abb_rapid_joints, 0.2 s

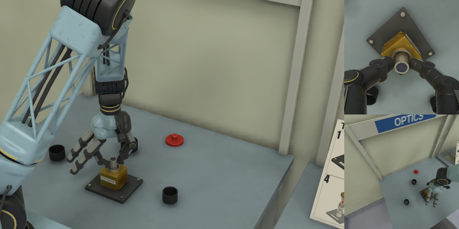R joints 42 29 53 130 -39 38 -100, 540 19 105, 0 0 -100, -76 66 0, 21, tips 0 -23 176, 30 124 157, 0 21 178, -30 124 157. Torso joints 510. Base. Camera -512 -730 1063, 75 39 -53, 47 -88 2
MoveAbsJ [42.4,29.2,52.6,129.8,-38.9,38.1,-100.2], vmax, fine, tool0;
g_MoveTo 21.2;
Set_thumb [0.0,-23.4,175.7];
Set_index [30.3,124.5,157.0];
Set_middle [0.0,21.2,178.3];
Set_ring [-30.3,124.1,156.9];
Set_torso [510.5];
Set_base [0.0,0.0,0.0];

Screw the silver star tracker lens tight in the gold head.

MoveAbsJ [37.6,26.6,46.5,129.7,-33.5,36.1,-81.4], vmax, fine, tool0;
g_MoveTo 3.1;
Set_thumb [0.0,-9.2,170.1];
Set_index [30.3,117.3,163.2];
Set_middle [0.0,-4.4,167.2];
Set_ring [-30.3,117.0,162.6];
